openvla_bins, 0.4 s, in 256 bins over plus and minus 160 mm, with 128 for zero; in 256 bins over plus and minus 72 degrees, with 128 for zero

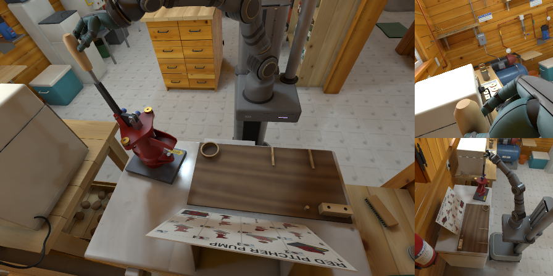R -323 -230 489, -51 86 -4, -78 -44 45, 14, tips 13 21 104, 13 57 105, 6 38 52. Base. Camera 722, -9 -63 -78

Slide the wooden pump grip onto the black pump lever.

130 141 145 128 128 128 0 128 128 128 128 128 128 128 128 128 128 128 128
